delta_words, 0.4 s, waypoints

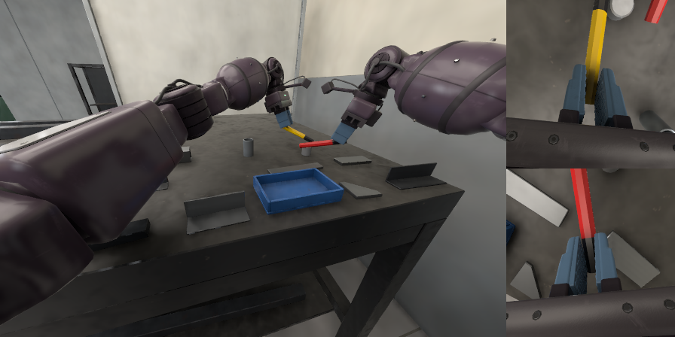R 242 130 460, -31 93 18, 50 0 87, 13. L 116 122 606, 36 91 -22, -50 -1 -87, 14. Head 30 26. Camera 215, 0 45 89, 100 0 0

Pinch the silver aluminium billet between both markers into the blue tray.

R right 3 down 22 away 6 tipaway 0 close 13 L left 5 down 23 near 6 tipright 1 close 13
